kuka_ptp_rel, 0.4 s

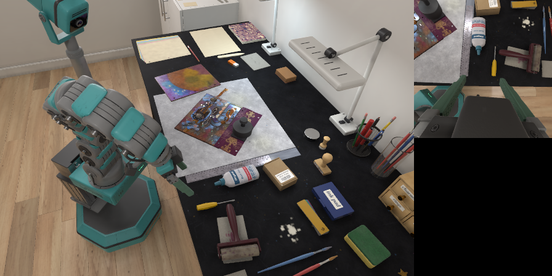R joints -2 4 12 12 -5 34 -50, 542 -84 878, 31 27 -91, 66 -75 0, 80. Torso joints 210. Camera 772 -427 1513, -29 60 -75, 90 44 1

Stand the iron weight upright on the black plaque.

END
